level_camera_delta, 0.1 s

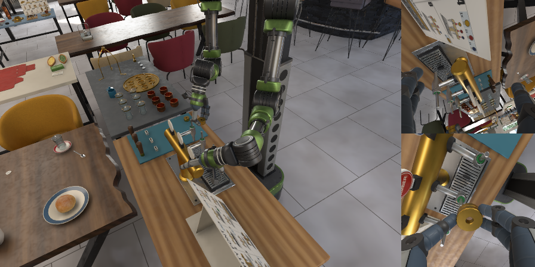R -56 704 902, 3 100 6, 50 -6 86, 29, tips 0 -23 145, 12 23 146, -12 23 146. L -52 710 614, -37 84 40, -93 -35 -11, 126, tips 0 75 146, 12 -74 147, -12 -74 147. Base. Camera 1003, -5 66 75, 100 8 0

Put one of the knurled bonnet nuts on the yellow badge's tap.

R528505434499483499485t500514496i500488496m500488496 L500500500t500500499i500500500m500499500 B500500500
